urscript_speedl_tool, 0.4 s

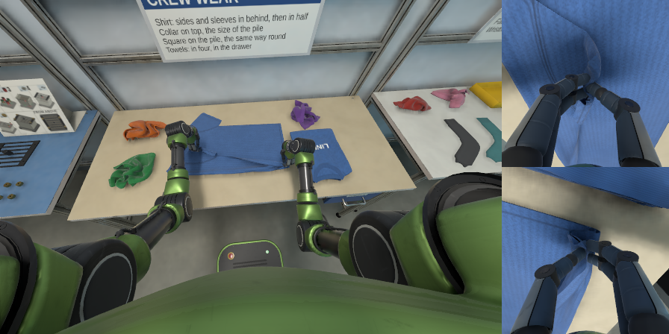R 190 791 482, 0 100 0, 42 0 -91, 0, tips 0 -7 146, 12 9 146, -12 8 147. L -307 778 564, 0 100 -1, 16 1 99, 0, tips 0 9 145, 12 -2 147, -12 -1 145. Base. Head -6 60. Camera 1639, 0 87 49, 100 0 0

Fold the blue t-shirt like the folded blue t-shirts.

speedl(in_tool([0.000, -0.001, 0.014, 0.00, 0.00, 0.00]), a=5) # right
rq_move(255) # right
set_thumb([0.000, 0.000, 0.000]) # right
set_index([0.000, 0.000, 0.000]) # right
set_middle([0.000, 0.000, 0.000]) # right
speedl(in_tool([0.001, 0.002, 0.035, 0.00, 0.00, 0.00]), a=5) # left
rq_move(255) # left
set_thumb([0.000, 0.000, 0.000]) # left
set_index([0.000, 0.000, 0.000]) # left
set_middle([0.000, 0.000, 0.000]) # left
set_base([0.000, 0.000, 0.000])
set_head([0.00, 0.00])
